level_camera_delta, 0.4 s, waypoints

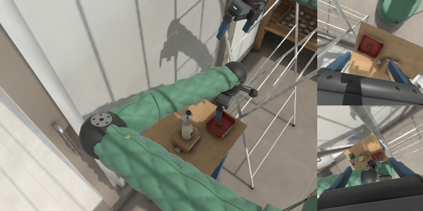R 212 643 694, -26 97 -3, 83 24 51, 110. L 212 943 587, 0 100 0, -54 -1 -84, 110. Camera 1100, -5 84 54, 100 6 0

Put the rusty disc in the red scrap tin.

done
